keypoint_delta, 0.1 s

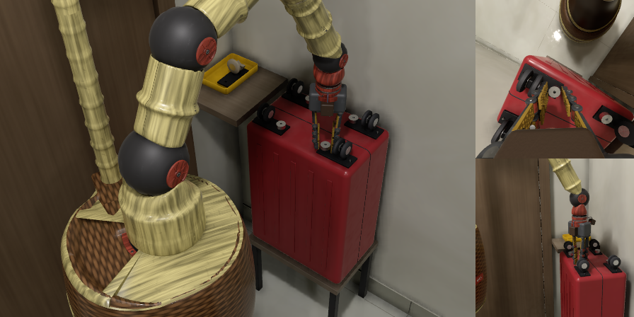R 173 1173 1279, 0 100 0, -99 0 13, 31. Camera 1206, -4 69 72, 100 5 0

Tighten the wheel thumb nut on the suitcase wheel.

R501500499496501526502500475
